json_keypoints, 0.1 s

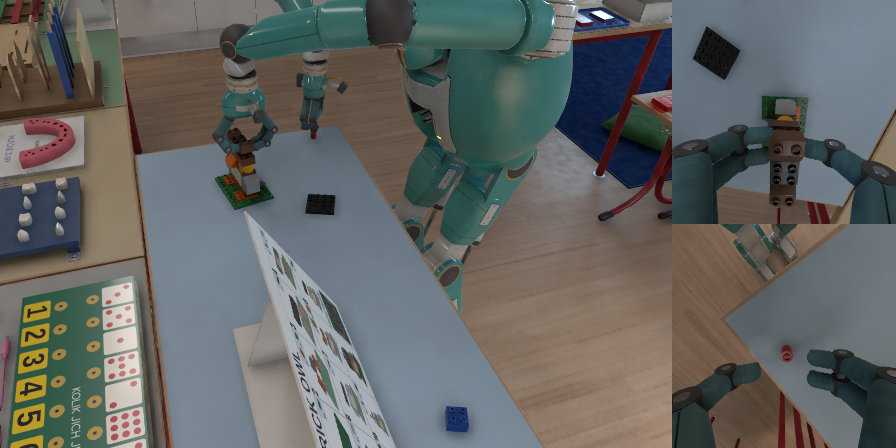R 317 -190 40, 1 -1 -100, 64 77 0, 44, tips 0 -31 129, 12 30 130, -12 30 130. L 561 -18 131, 1 -1 -100, 100 3 1, 26, tips 0 24 129, 12 -19 130, -12 -19 130. Base. Camera 879 966 804, -37 -66 -65, -89 46 3
{"right": {"points": [316.2, -189.4, 160.3, 296.8, -214.4, 40.2, 337.7, -165.7, 40.3], "thumb": [0.0, -30.9, 129.2], "index": [11.5, 29.8, 130.5], "middle": [-11.5, 29.8, 130.2]}, "left": {"points": [559.5, -17.3, 250.5, 583.6, -17.3, 130.8, 537.9, -18.6, 130.3], "thumb": [0.0, 23.9, 128.8], "index": [11.5, -18.7, 129.9], "middle": [-11.5, -19.0, 130.1]}, "base": [0.0, 0.0, 0.000]}

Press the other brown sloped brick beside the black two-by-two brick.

{"right": {"points": [316.2, -189.4, 160.2, 296.6, -214.6, 40.2, 337.9, -165.6, 40.3], "thumb": [0.0, -31.1, 128.9], "index": [11.5, 30.9, 130.6], "middle": [-11.5, 30.9, 130.3]}, "left": {"points": [559.9, -18.3, 244.0, 576.6, -18.5, 124.2, 545.9, -19.3, 123.9], "thumb": [0.0, 7.3, 120.4], "index": [11.5, -5.0, 123.5], "middle": [-11.5, -5.3, 123.9]}, "base": [0.1, 0.1, 0.000]}
